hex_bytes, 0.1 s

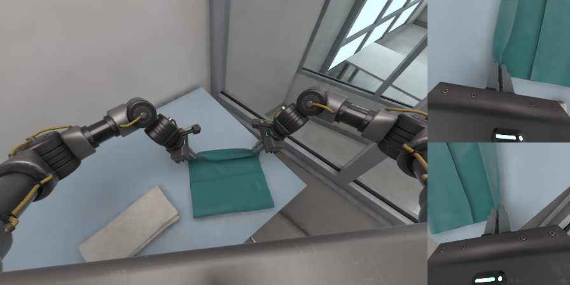R 167 659 410, -38 93 3, -10 -7 99, 3. L -83 659 382, 36 93 11, 11 7 -99, 4. Base. Head -6 56. Camera 1530, 0 83 56, 100 0 0

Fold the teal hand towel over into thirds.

81C7C07A27BB80C7E5F8D8288487A183080F80FF6A800800800800800
